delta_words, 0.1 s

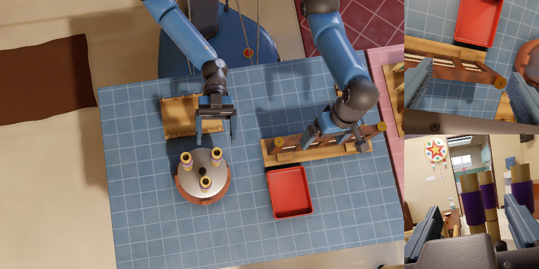R 39 1218 250, 0 -29 -96, -100 0 0, 80. L 318 1219 245, -17 95 -27, -96 -22 -19, 94. Camera 1485, 0 98 21, 100 0 0

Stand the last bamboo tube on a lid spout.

R left 1 up 2 away 30 tipaway 8 L right 0
